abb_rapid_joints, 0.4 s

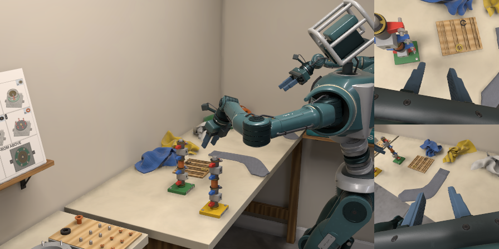R joints 68 117 -59 132 -47 42 -35, 358 -331 1147, 63 53 -57, 64 -77 -1, 43. L joints 82 61 -82 116 -111 68 38, 502 218 1008, 47 -18 -86, -35 -94 1, 42. Torso joints 421. Base. Camera -209 1794 1605, 44 -85 -29, -89 -46 0
T_ROB_R: MoveAbsJ [67.6,117.5,-59.2,131.9,-46.6,41.9,-35.4], vmax, fine, tool0;
T_ROB_R: g_MoveTo 43.0;
T_ROB_L: MoveAbsJ [81.6,60.9,-81.7,116.4,-110.9,67.7,37.9], vmax, fine, tool0;
T_ROB_L: g_MoveTo 42.1;
Set_torso [421.4];
Set_base [0.0,0.0,0.0];

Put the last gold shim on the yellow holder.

T_ROB_R: MoveAbsJ [67.7,117.5,-59.2,131.9,-46.5,41.9,-35.5], vmax, fine, tool0;
T_ROB_L: MoveAbsJ [77.6,40.5,-86.4,104.5,-126.4,71.7,62.0], vmax, fine, tool0;
Set_base [0.1,0.0,0.0];
